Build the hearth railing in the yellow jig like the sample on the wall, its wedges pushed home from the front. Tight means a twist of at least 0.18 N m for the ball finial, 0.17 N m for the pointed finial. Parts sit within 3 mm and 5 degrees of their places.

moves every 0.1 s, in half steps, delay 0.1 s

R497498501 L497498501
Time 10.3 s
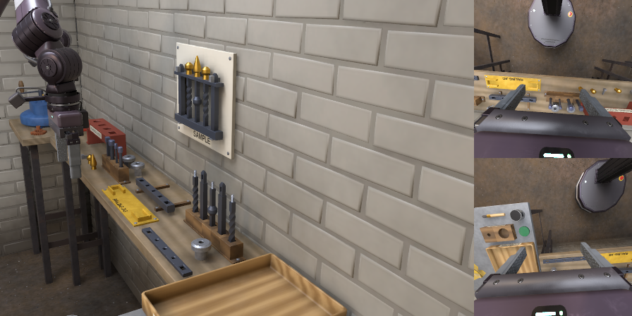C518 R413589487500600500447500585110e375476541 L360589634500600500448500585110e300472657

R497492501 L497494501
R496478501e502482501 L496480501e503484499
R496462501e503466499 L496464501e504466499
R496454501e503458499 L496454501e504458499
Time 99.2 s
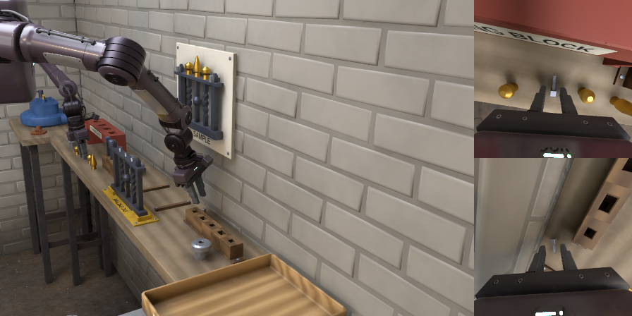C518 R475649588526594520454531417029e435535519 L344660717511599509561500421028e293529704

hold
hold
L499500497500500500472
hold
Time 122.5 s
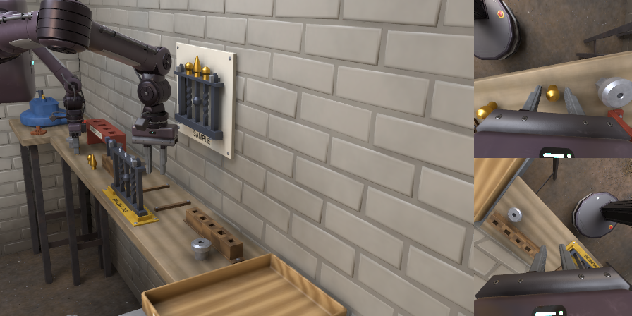C518 R451611542499600501400499508026e418514481 L331659733499600500471500596046e296529705

R514496484500488500500
hold
hold
hold
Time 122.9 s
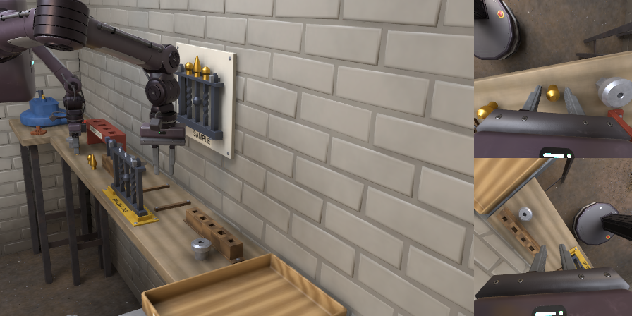C518 R456610538499600501400499496026e417513481 L331659733499600500471500596046e296529705

hold
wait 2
R498500499
hold
hold
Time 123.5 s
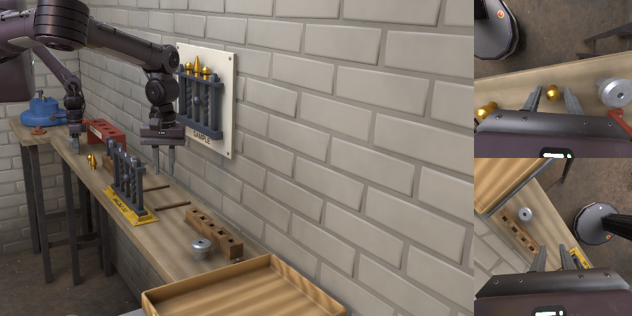C518 R456610538499600501400500497026e417513481 L331659733499600500471500596046e296529705

hold
L499498497501500498460
L499498497501500498460
L497498497500500500460
hold
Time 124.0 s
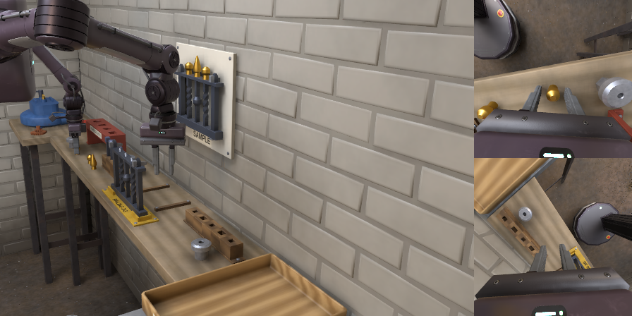C518 R456610539500600501400500497026e417513481 L331659733500600500471500596046e295529705

hold
L500498500500500500462
hold
hold
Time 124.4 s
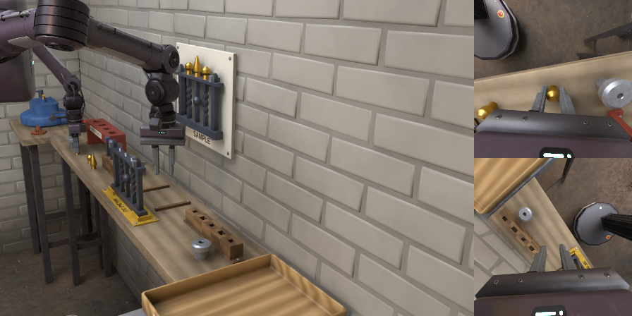C518 R456610539500600501400500497026e417513481 L331659733500600499471500596025e296529705

L499498497
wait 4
L499484497
L502468494
L514448477
L527436456
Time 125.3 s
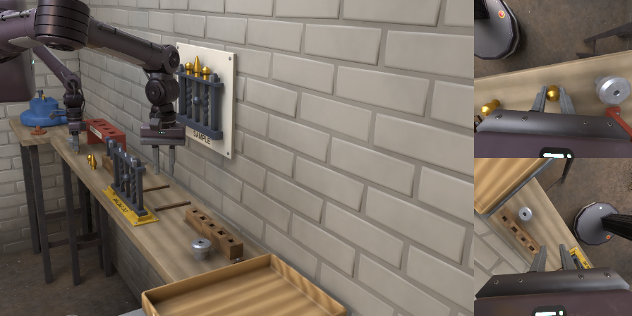C518 R456610539499600501400499497026e417513481 L331656733500600500471500596025e293528704

L543444434
L557458420
L562464416
R501500498 L561466413
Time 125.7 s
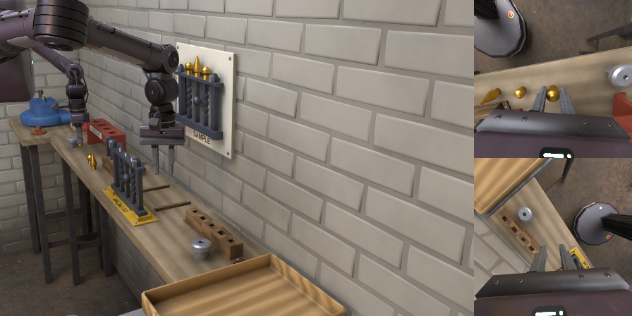C518 R455610538500600501400500497026e417513481 L341645720500600500471500596025e287527702

L559468412
L559468412
L559466414
L559466414
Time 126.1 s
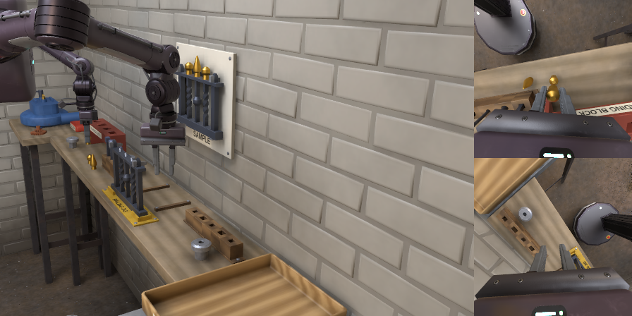C518 R456610538499600501400499497026e417513481 L355637701500600500471500596025e293527705

L560466415
L561466413
L559466412
L559466414
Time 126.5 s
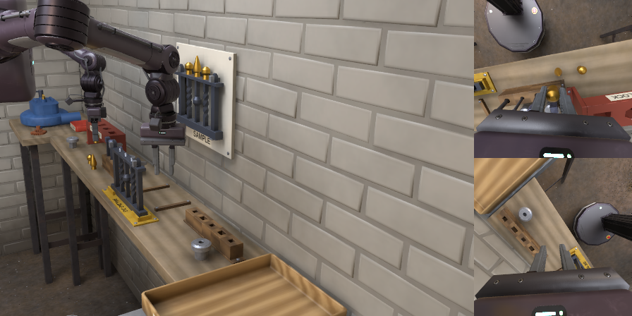C518 R456610538500600501400500497026e417513481 L369630683500600500471500596025e308528708

L560466415500498500500
L559466414
L559466414500500500500e613494479
L559466414e616476470
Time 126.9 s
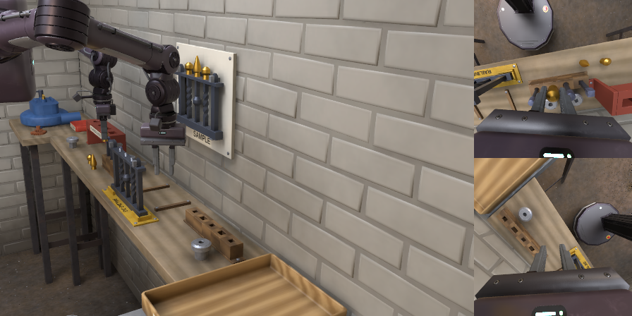C518 R456610538499600501400499497026e417513481 L383623664500600500471500596025e330529708

Re503498503 L560466415e616460457
L559466414e609458446
L558466416e599458438
L558468416e588462435
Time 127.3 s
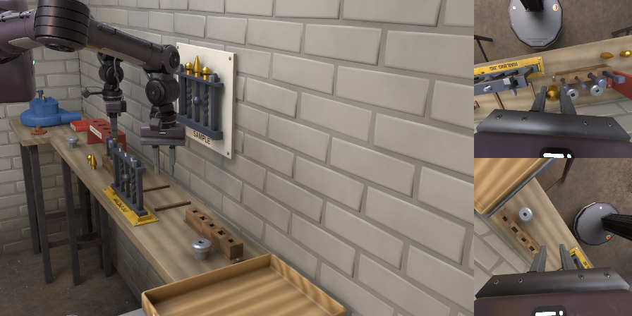C518 R456610538500600501400500497026e417513481 L397615645499600500471500596025e355522699

L557470414e582474426
L554476410e576470418
L547482410499510497500e567474415
L541492410499522497500e558490416
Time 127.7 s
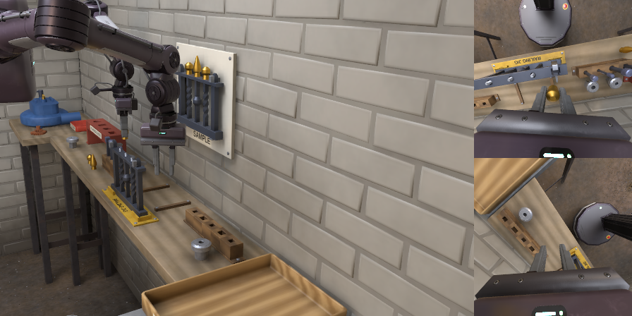C518 R456610538499600501400500497026e417513481 L411609626499600500471500596025e374514684

L532500412498542499500e549494417
L525506413500560500500
L519510418500566500500
L516514423498564499500
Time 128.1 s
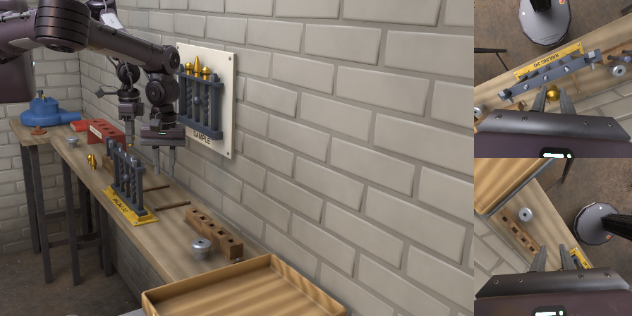C518 R456610538499600501400499497026e417514481 L419609606499600500501500600025e386512665

L509514442498548499500
L504510463501530498500
L499502483501514498500
hold
